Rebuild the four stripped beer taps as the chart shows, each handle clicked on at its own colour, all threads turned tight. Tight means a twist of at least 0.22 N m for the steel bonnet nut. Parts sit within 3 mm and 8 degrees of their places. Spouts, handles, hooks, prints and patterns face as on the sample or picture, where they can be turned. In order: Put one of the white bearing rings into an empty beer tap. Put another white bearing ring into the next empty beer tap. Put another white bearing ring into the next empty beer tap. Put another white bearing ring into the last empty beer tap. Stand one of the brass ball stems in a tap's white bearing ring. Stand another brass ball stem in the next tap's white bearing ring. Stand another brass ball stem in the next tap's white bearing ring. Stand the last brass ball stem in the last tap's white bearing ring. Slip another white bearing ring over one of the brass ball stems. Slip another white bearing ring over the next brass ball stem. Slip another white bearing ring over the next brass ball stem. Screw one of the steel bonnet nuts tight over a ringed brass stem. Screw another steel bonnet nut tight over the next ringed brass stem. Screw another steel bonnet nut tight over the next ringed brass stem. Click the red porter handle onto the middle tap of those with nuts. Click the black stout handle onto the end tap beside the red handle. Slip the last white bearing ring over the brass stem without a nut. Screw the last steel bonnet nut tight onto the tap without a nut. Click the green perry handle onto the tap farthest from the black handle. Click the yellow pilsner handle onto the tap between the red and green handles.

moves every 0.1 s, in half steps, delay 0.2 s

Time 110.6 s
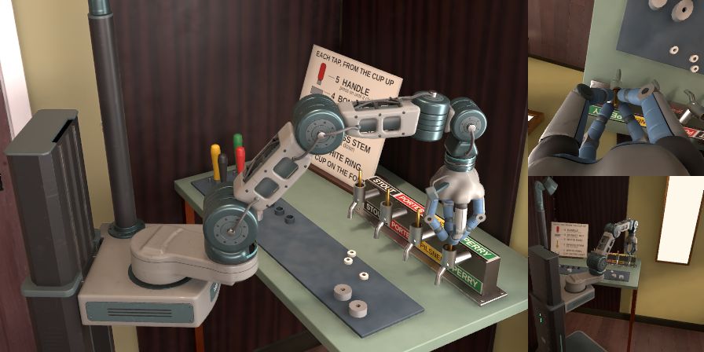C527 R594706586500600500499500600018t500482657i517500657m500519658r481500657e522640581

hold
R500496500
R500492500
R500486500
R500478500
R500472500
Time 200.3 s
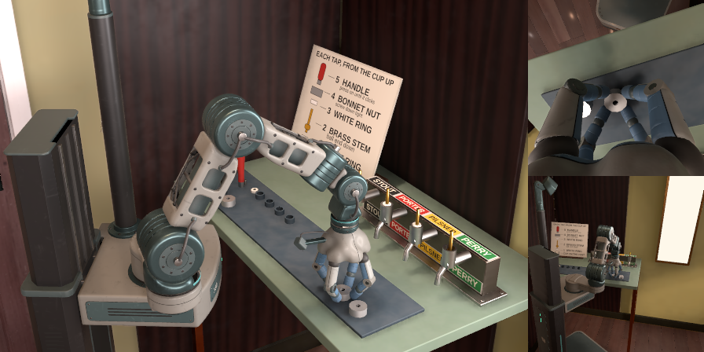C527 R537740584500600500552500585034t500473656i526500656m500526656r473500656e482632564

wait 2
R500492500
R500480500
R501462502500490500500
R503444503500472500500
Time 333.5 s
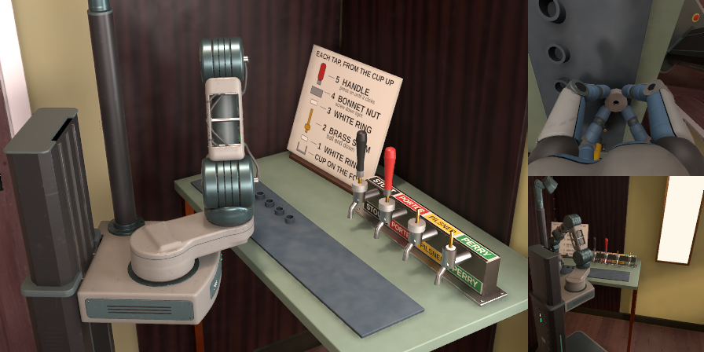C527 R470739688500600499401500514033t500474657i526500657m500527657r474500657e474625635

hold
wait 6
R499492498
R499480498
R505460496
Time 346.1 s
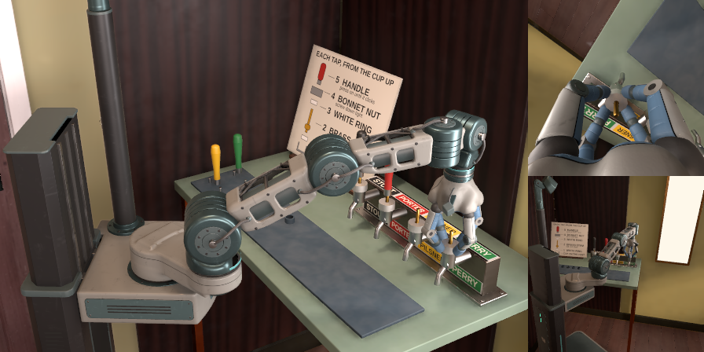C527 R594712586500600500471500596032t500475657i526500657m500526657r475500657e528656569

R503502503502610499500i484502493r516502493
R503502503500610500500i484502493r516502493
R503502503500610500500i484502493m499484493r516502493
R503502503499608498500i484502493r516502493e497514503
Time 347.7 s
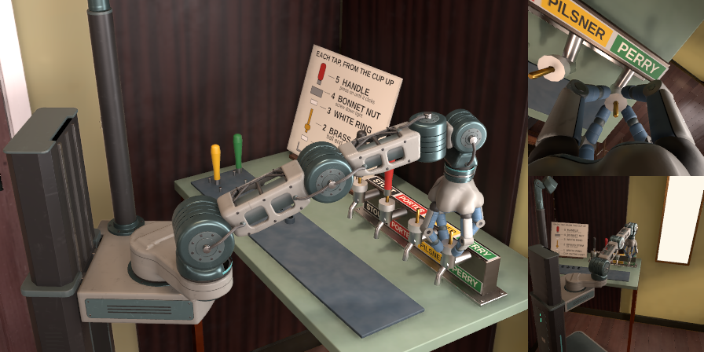C527 R594712586499600500516500401033t500475657i525500657m500526657r474500657e525661572

R501502502499608498500i485502493m499483492r517502492
R501502502499608498500i485502493m499483492r517502492
R503502503500608500500i485502493m499483492r517502492
R503504503498608501500i485502493m499483492r516502492
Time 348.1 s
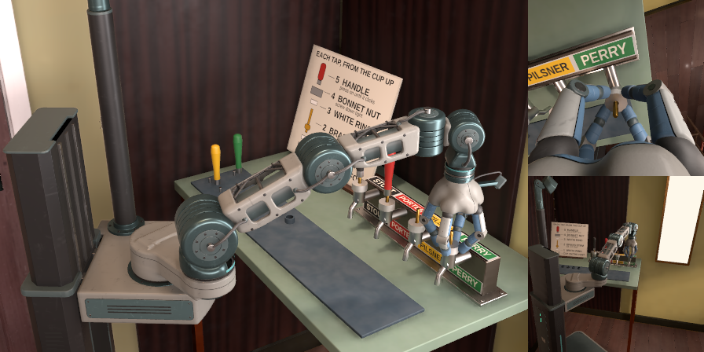C527 R594712586500600500439500421032t500475657i525500657m500526657r474500657e524657575

R503502503497608500500i485502493m499483492r516502492
R503502503497592500500i484502493m499483493r516502493
R501502502500550500500i484502493m499483492r516502493
Ri484502493m499483492r516502493
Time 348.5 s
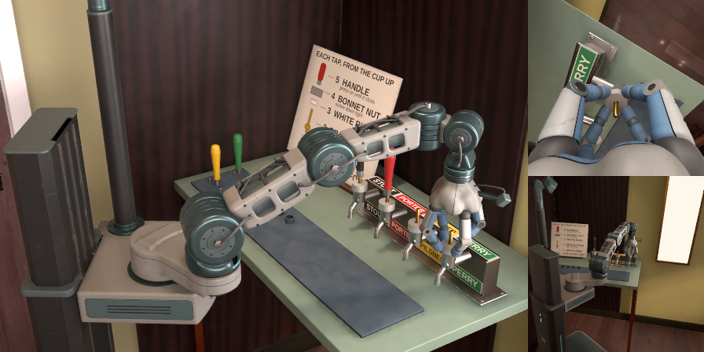C527 R594712586500600500401500490032t500475657i526500657m500526657r475500657e527657580

Ri484502493m499483492r516502493
Ri484502493m499483492r516502493
R500500500500500500500i484502493m499483492r516502493
Ri484502493m499483492r516502493
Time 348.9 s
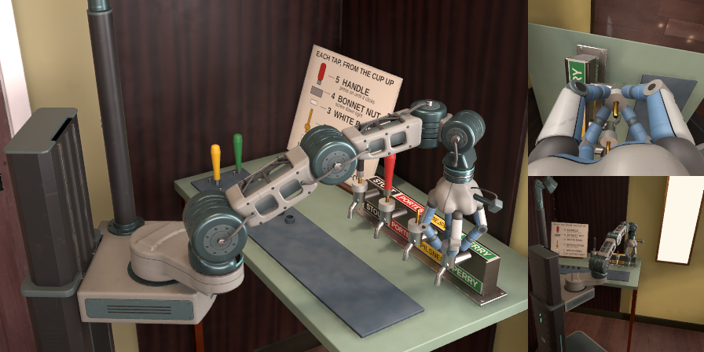C527 R594712586500600500401500513032t500475657i526500657m500526657r474500657e528657581

Ri484502493m499483493r516502493
Ri484502493m499483493r516502493
Rt500506498i489501495m499488495r511501495
Rt500502500i497500499m500497499r503500499
Rt500499500i501500500m500501500r499500500
Rt500497500i503500500m500503500r497500500
Rt500496500i504500500m500503500r496500500
Rr497500500
Rt500498500
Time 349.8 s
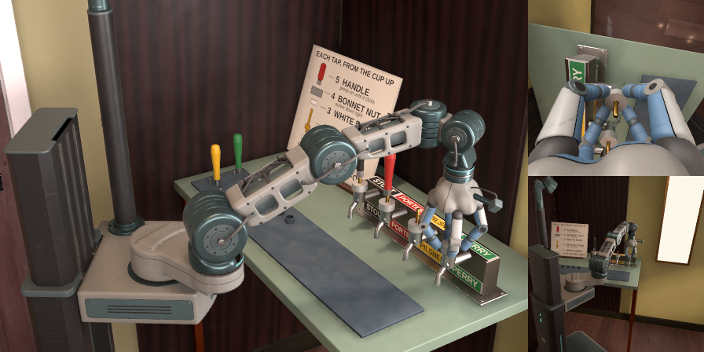C527 R594712586500600501401500512037t500472657i528500657m500528657r472500657e528656581

R500500500t500498500m500502500r499500500
R500500500500490500500i501500500r499500500
R501502502498450501500i501500500r499500500
R501502502500410500500t500499500m500501500r499500500
R501500502500394500500
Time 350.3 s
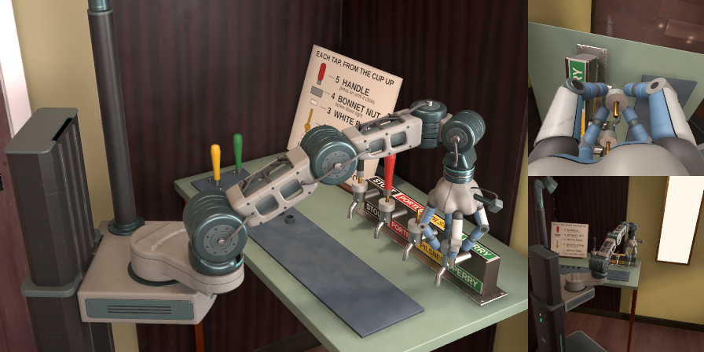C527 R594712586500600501400500509043t500469657i531500657m500531657r469500657e527657581

R499500498500392500500
R500500500502392499500i501500500
R500500500502392499500
R500498497500392500500
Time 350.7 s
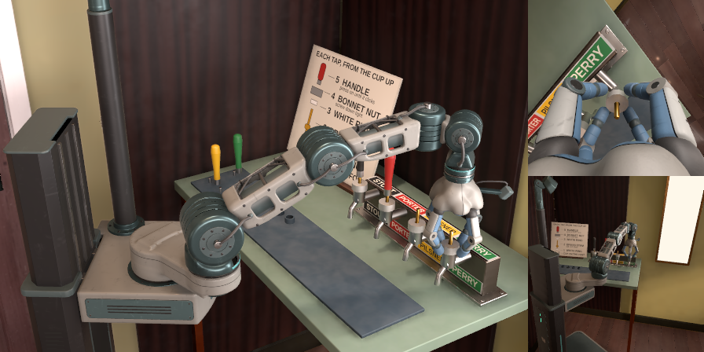C527 R594713586500600499427499432045t500468657i531500657m500532657r469500657e525656577

R502498499500394500500
R501498502503394500500
R500500497501392502500
R500500497500392500500
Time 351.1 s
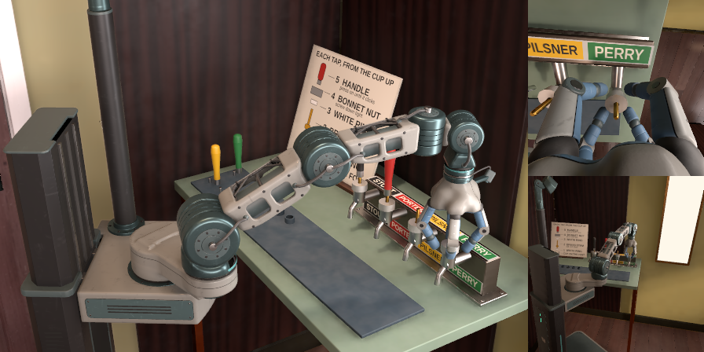C527 R594713587500600499499499400045t500468657i532500657m500532657r469500657e524654573

R502502499500394500500e499498496
R501502502500394500500e490450513
R500498503500392500500e490448516
R500498500500392500500
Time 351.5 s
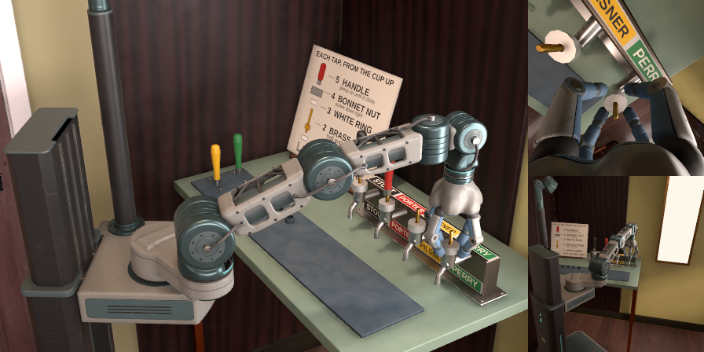C527 R595713586500600500565500424045t500468657i532500657m500532657r469500657e525658571

R500502500500392500500e501518494
R500498503500392500500e509536485
R497500500500392500500
R500502497500392500500
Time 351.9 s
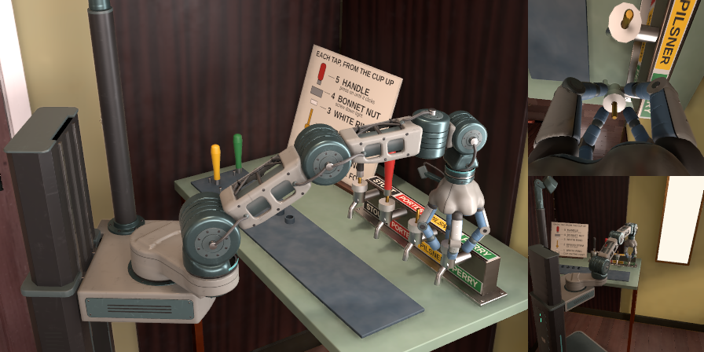C527 R595713586500600500600500495045t500468657i532500657m500532657r468500657e524653572

R500504500500392500500
R501500502500392500500
R500500500500392500500
R500500500501394502500
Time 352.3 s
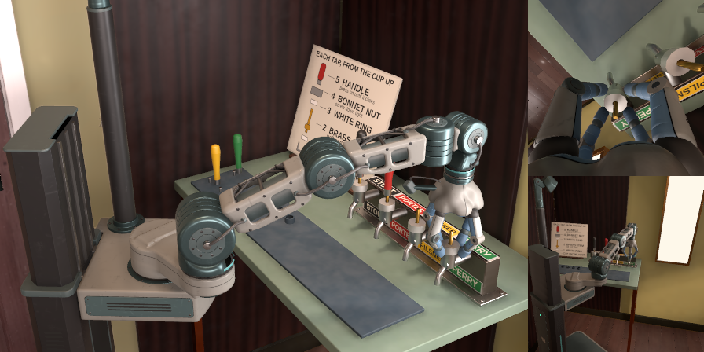C527 R594713586500600500572500570045t500468657i532500657m500532657r468500657e526657569

R500500500501394502500
R500500500500392500500
R499502498500392500500
R500500500500392500500
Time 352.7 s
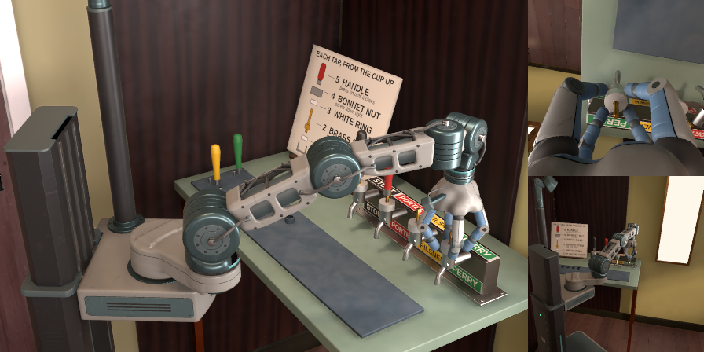C527 R595713586500600500488500599045t500468657i532500657m500532657r468500657e530657568

R500500500500392500500
R500500500500394500500
R500500500500394500500
R498500501500392500500e503498507
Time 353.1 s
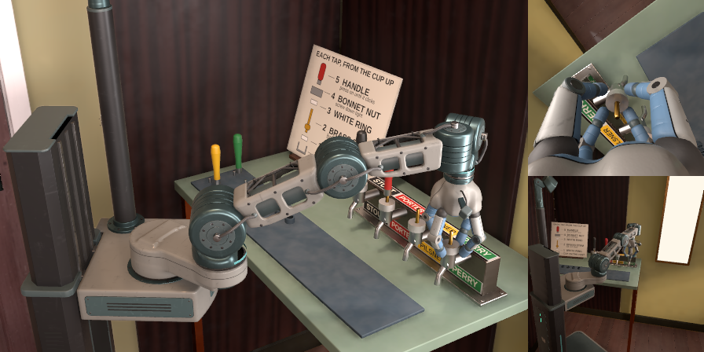C527 R595713586500600500419500559045t500468657i532500657m500532657r468500657e534657569

R498502501498392501500
R499500498498392501500e501500504
R501498502500402500500
R499500498500442500500
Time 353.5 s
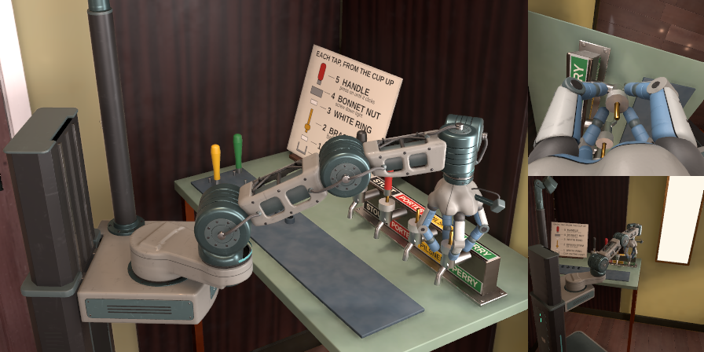C527 R594714586500600500400500493045t500468657i532500657m500532657r468500657e535657570

hold
R501500502500498500500
hold
R500500500
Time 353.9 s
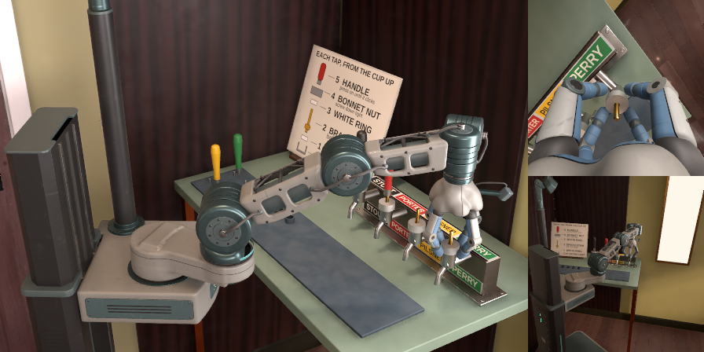C527 R594714586500600500414500448045t500468657i532500657m500532657r468500657e535657571

Rt500504500i496500500m500496500r504500500
hold
Rt500504500i496500500m500496500r504500500
Rt500505500i496500500m500501500r504500500
Ri496500500m500501500r504500500
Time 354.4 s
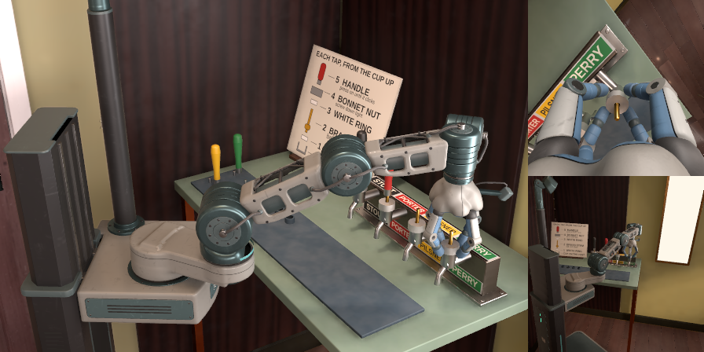C527 R594713586500600500414500449039t500471657i529500657m500530657r471500657e535657571

Rt500500499i499500500m500498500r501500500
Rt500503498i492500497m500490497r507500497
Rt500507496i486500494m500484494r513500494
Rt500510496i483500492m500482492r516500492
Rt500505498i489500495m500488495r510500495
R500498500500510500500r510500496
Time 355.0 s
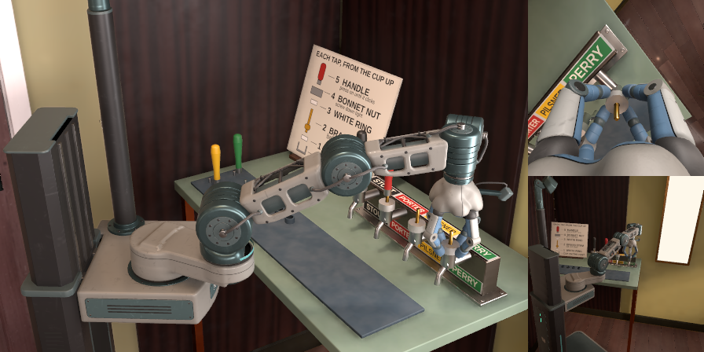C527 R594713586500600500414500449035t500475656i527500657m500528657r474500657e535657571

R500498500500550500500i490500496
R500500500502588499500
R500500500502606499500t500505498i489500495m500488495e479502486
R500498500500608500500t500506498i487500495m500486495r512500495
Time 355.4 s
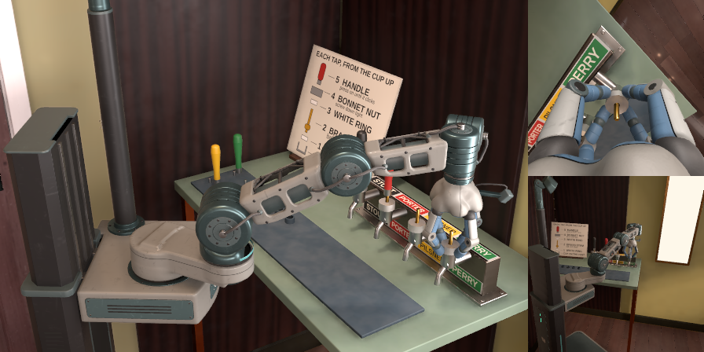C527 R594714586500600500404500472034t500475656i527500657m500528657r474500657e534657570

R500498503500608500500t500508497i485500494m500484494r514500494
R500500503500608500500i485500493m500484493
R500500503500608500500
R500500503500608500500
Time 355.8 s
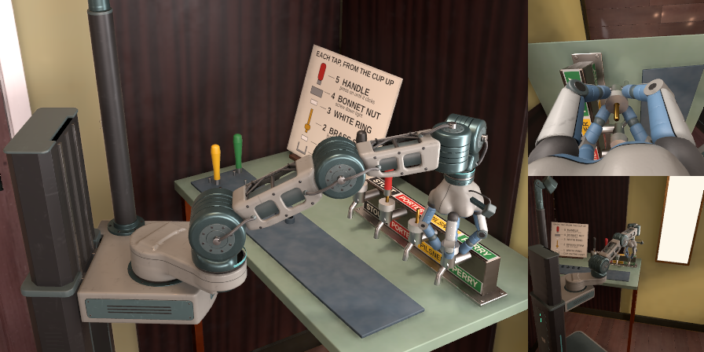C527 R594714586500600500414500551033t500475656i527500657m500527657r475500657e530657568

R500498503499608498500
R500498503499608498500
R501500504500606500500
R503500503500606500500
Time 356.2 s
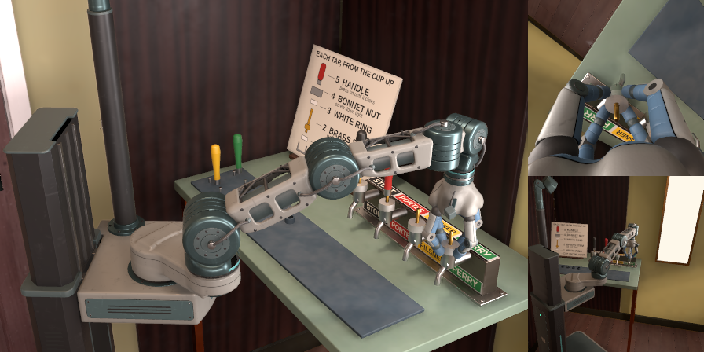C527 R594714586500600500478500598033t500475656i527500657m500527657r475500657e527658569

R503498503500608500500
R501498504502608499500
R501498504500608497500e491498508
R503500503499608498500
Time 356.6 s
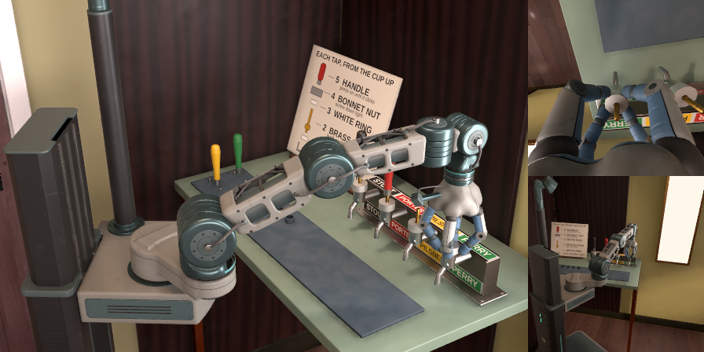C527 R594714586499600500547500588033t500475656i527500657m500527657r475500657e525657570

R503500503500608500500
R504498505500606500500e507534505
R504498505500606500500t500509496i486499494r514499494e506532501
R503498503500608500500i487499494m500486494r515499493e503526500
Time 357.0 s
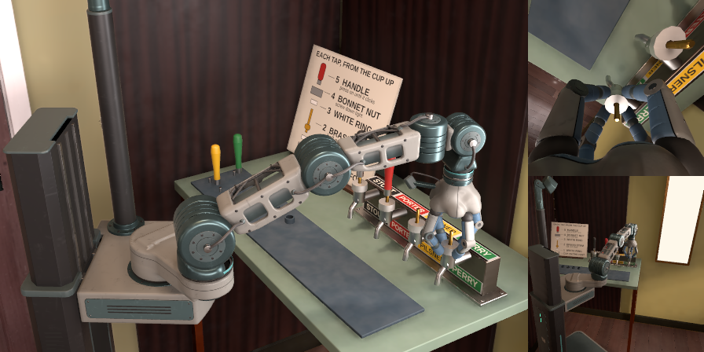C527 R594714586500600500599500516033t500475656i526500656m500526657r474500657e524660572

R503500503499608498500i487499494r515499493e503516497
R504500502499608498500i487499495r515499493
R504498502502608499500i487499495r515499494
R504498502502608499500i487498495r515498494e495494504
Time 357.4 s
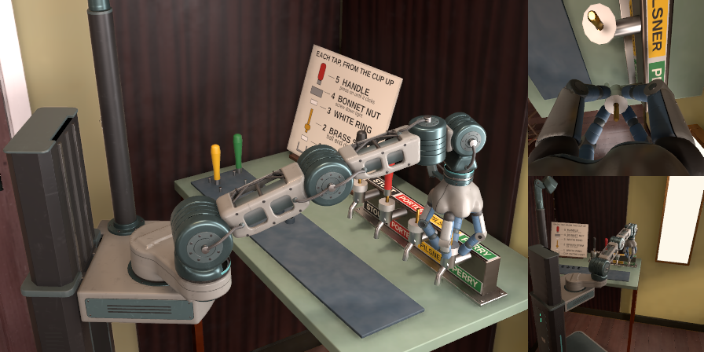C527 R594714586500600499579500439033t500475656i526500656m500526657r474500657e525663571

R503498503500608500500i487498495r515498493
R504500502500608500500i487498494r515498493
R503500500499608498500i487498494r515498493
R501498502499606498500i487498494r515498493
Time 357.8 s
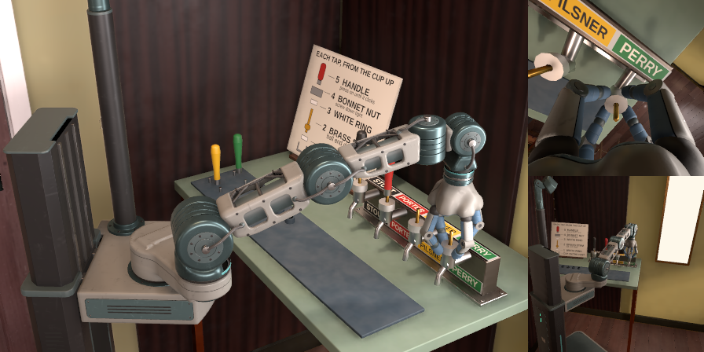C527 R594714586499600500520500402033t500475656i526500656m500527657r474500657e525661572

R501498502499606498500i487498494r515498493
R501498502500608500500i487498494r515498493
R501500502500608500500i487498494r515498493
R501500502498608501500i487498494r515498493
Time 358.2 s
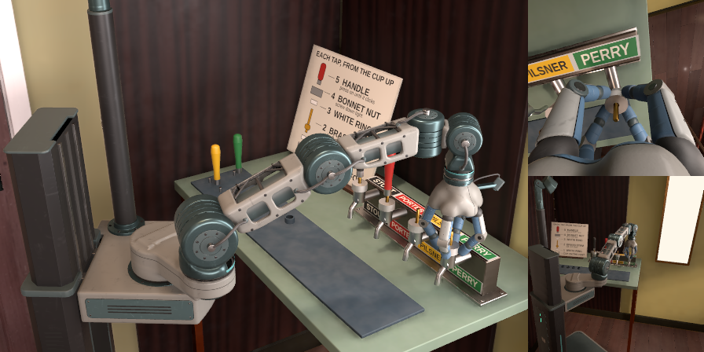C527 R594714586500600500435500424033t500475656i526500656m500527657r474500657e525658577

R501498502497608500500i487498495m499485494r515498494
R501498502497598500500i487498495m499485494r515498494
R501498502500558500500i487498495m499485494r515498494
Ri486498494m499485493r515498493
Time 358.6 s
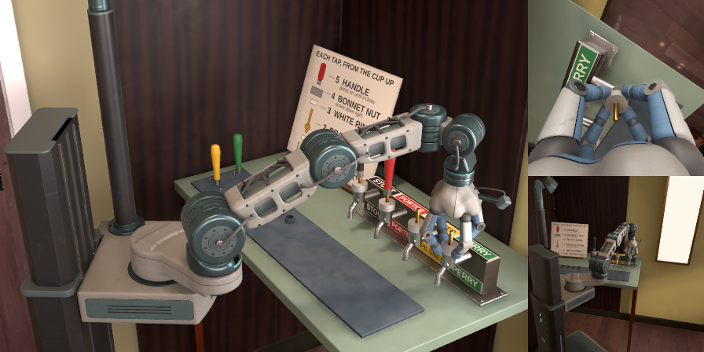C527 R594714586500600500401500486033t500475656i526500656m500527657r474500657e528658581

Ri486498494m499485493r514498493
Rt500507497i489498496m499488495r512498495
Rt500504498i494498498m499493497r507498497
R501498502500500500500t500501499i498500499m500498499r502500499
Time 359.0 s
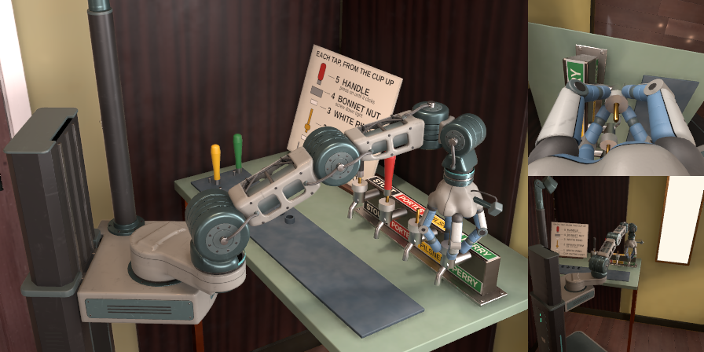C527 R594714586500600500401500512033t500475656i527500657m500527657r475500657e529658583

Rt500499500i501500500m500501500r499500500
Rt500497500i503500500m500503500r497500500
Rr497500500
hold
R500500500500490500500
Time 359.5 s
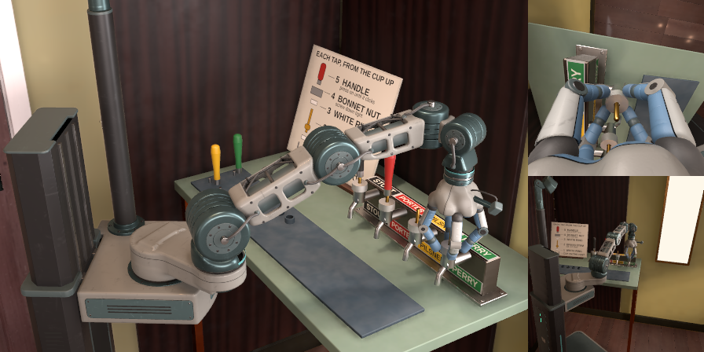C527 R594714586500600500401500512038t500472656i530500657m500529657r473500657e529658583

R500502500500450500500
R500500500500410500500
R499500498500394500500
R499500498500392500500r499500500
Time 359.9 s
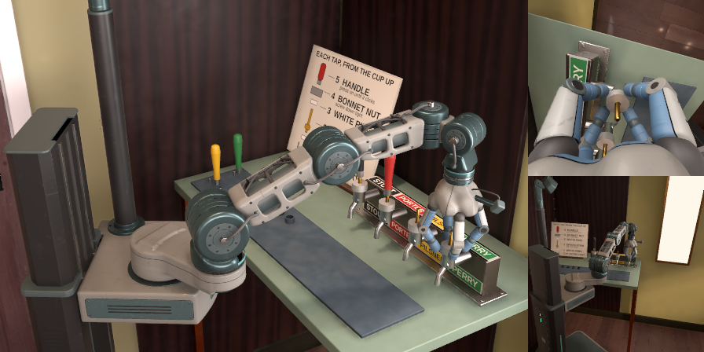C527 R595714586500600500400500496040t500471656i531500657m500530657r471500657e529658582

R500500500502392499500t500498501i501500500m500501500r498500500
R500498500502392499500
R500498500500394500500t500498501
R500498500500394500500r499500500
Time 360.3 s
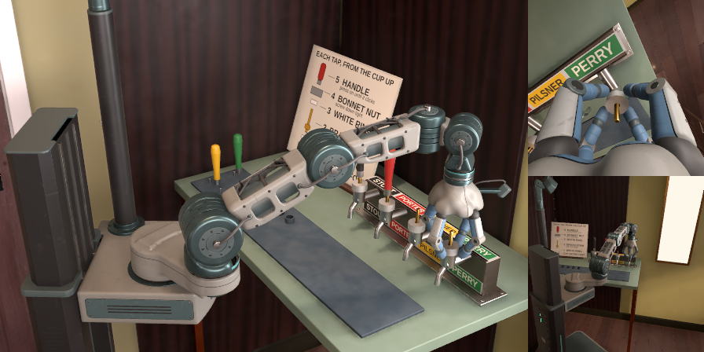C527 R594714586500600500434500425041t500471656i530500657m500531657r470500657e526658578

R502498499503392500500t500499500
R500498497503392500500i501500500m500501500e500512484
R500500497500394500500t500499500
R503498503500394500500
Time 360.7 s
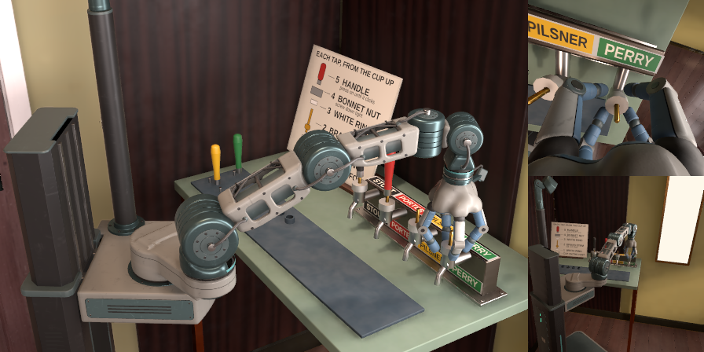C527 R594714586500600500510500400043t500469657i531500657m500531657r469500657e524657574

R503498500500394500500e502496493
R502500499500396500500e498478504
R498500501500396500500e495470504
R498498501500394500500
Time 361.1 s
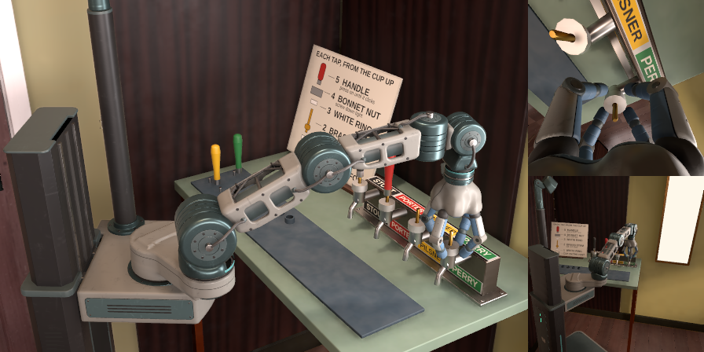C527 R595714586500600500578500438045t500468657i532500657m500532657r469500657e524656572

R500500497500392500500
R500502500500392500500
R500500500500392500500
R500498500500392500500
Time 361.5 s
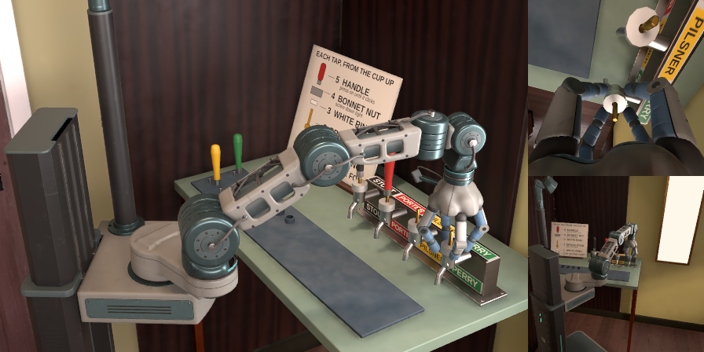C527 R594714586500600500599500513045t500468657i532500657m500532657r469500657e524653572

R500500500500392500500
R500502500500392500500
R500500500500392500500
R499500498500392500500
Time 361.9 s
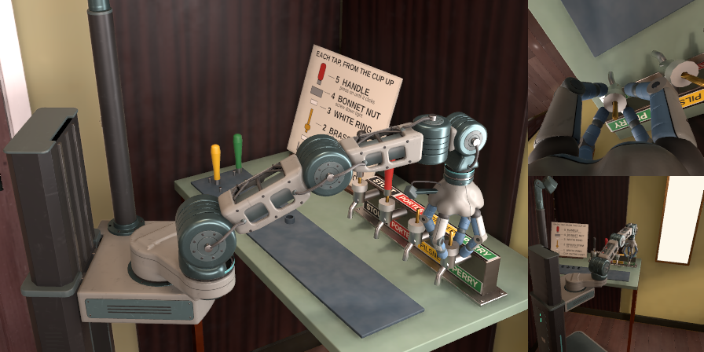C527 R595714586500600500558500581045t500468657i532500657m500532657r469500657e525657570

R500500500500394500500
R500500500500394500500
R500500500500392500500
R500500500500392500500
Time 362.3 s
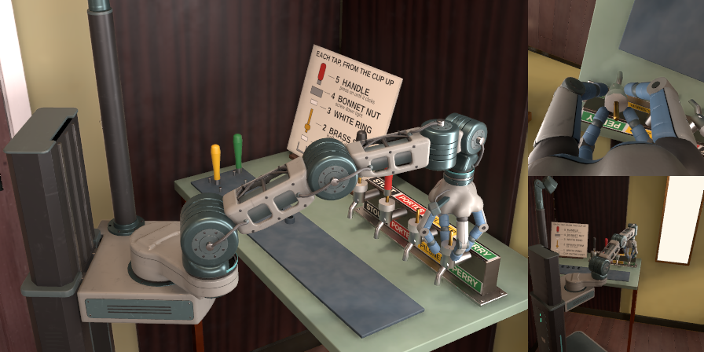C527 R595714586500600500480500598045t500468657i532500657m500532657r469500657e528658569

R500500500500394500500
R500502500500394500500
R500500500500392500500
R500500500498392501500
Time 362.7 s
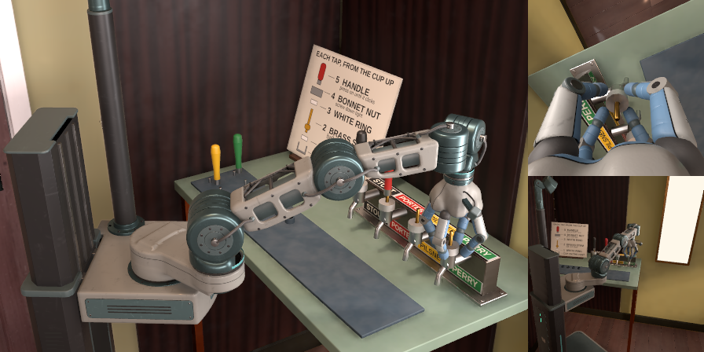C527 R595714586501600500410501544045t500468657i532500657m500532657r469500657e532658569

R498500501498392501500
R498500501500400500500
R499500498501438502500
hold
